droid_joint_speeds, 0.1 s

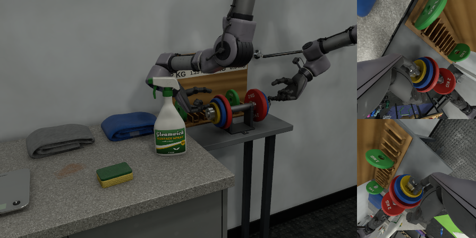R joints -45 4 111 64 -53 73, 163 -100 140, 35 94 -1, 16 -6 -99, 34, tips 15 10 124, 23 75 125, 5 44 74, -11 40 66, -27 38 59. L joints 0 9 82 55 -106 53, 288 158 145, -56 -83 -4, -17 6 98, 34, tips 15 -11 124, 23 -76 125, 5 -43 74, -11 -40 66, -27 -38 59. Torso joints 775. Base. Camera -516 1016 529, 70 -61 -36, -67 -74 -5

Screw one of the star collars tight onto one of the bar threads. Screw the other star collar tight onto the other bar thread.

[0.40, 0.15, -0.33, 0.10, -0.01, 0.09, 0.65, 0.000, 0.000, 0.000, -0.001, 0.016, 0.005, 0.000, 0.000, 0.000, 0.000, 0.000, 0.000, 0.000, 0.000, 0.000, -0.13, 0.03, -0.23, -0.04, 0.22, -0.31, 0.65, 0.000, 0.000, 0.000, 0.000, 0.000, 0.000, 0.000, 0.000, 0.000, 0.000, 0.000, 0.000, 0.000, 0.000, 0.000, 0.000, 0.000, 0.000, 0.00]
